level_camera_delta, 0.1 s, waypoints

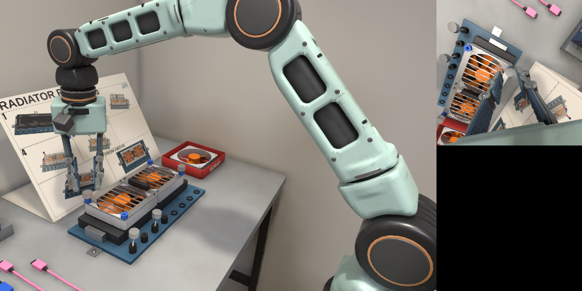R -254 381 592, -1 100 0, -95 -1 -30, 30. Base. Camera 505, 4 42 91, 100 -9 0

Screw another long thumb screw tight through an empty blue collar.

R512494499501410500500 B499500500
